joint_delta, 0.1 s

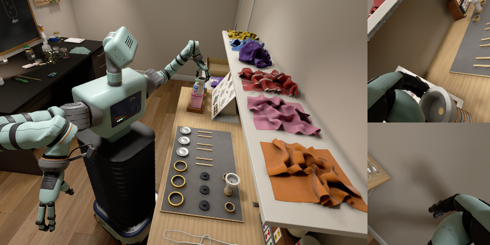R joints 112 117 -84 127 -145 125 -136, 358 -460 321, 0 0 -100, 50 -87 0, 81, tips 13 -10 103, 18 89 104, 3 90 105. L joints -31 56 87 116 143 -134 40, 172 569 275, 0 -1 -100, -100 -3 0, 53, tips 13 -7 105, 20 -74 105, 5 -72 105. Torso joints 253. Base. Camera 759 -533 852, -42 67 -61, 81 58 7

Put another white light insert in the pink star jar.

L463471540454466505457485t500492500i500504500m500504500 B500500500
